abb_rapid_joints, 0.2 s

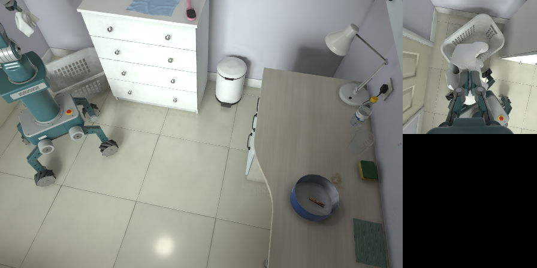R joints -76 2 132 153 -19 39, 156 411 972, 26 41 -87, 86 -51 2, 2. Base. Camera 295 -1592 2079, 28 46 -84, 86 -51 0
MoveAbsJ [-75.7,2.5,131.8,153.3,-19.4,39.0], vmax, fine, tool0;
g_MoveTo 1.7;
Set_base [0.0,0.0,0.0];

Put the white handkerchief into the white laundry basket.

MoveAbsJ [-75.0,6.9,130.7,153.2,-16.6,38.8], vmax, fine, tool0;
g_MoveTo 0.0;
Set_base [0.1,-0.2,0.0];
